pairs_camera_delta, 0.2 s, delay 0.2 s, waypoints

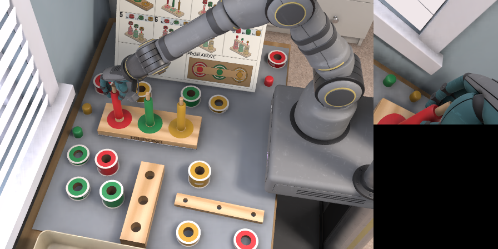R -181 -76 1192, -5 56 83, -88 -41 22, 15, tips 13 26 104, 20 53 105, 5 53 104. Base. Camera 1848, 2 -56 -83

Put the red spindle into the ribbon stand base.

position x=+1 y=+4 z=+5 rotation rx=+0.0 ry=+0.4 rz=-0.2 grip=-14 thumb thumb_x=+1 thumb_y=+11 thumb_z=-3 index index_x=-1 index_y=-6 index_z=-1 middle middle_x=+1 middle_y=-5 middle_z=-2 | base forward=+0 left=+0 turn_left=+0.0
